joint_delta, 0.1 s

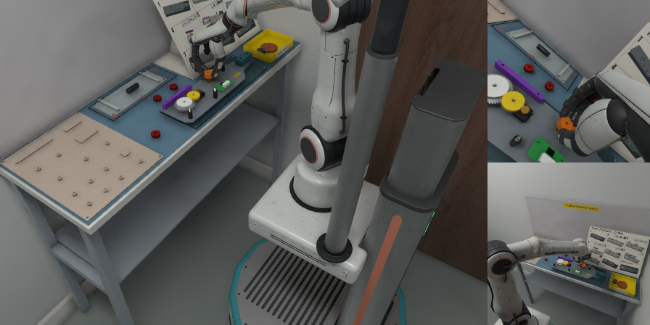R joints 27 0 118 24 41 -69, 563 -156 58, 0 0 -100, 99 11 0, 18, tips 21 48 176, 34 88 178, 8 88 177, -14 61 79, -31 59 73. Torso joints 384. Base. Camera -232 810 872, 40 -59 -70, -83 -56 0

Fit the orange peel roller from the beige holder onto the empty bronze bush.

R500501505507493495485t503528490i497485495m500487494r500500500l501499501 B500500500
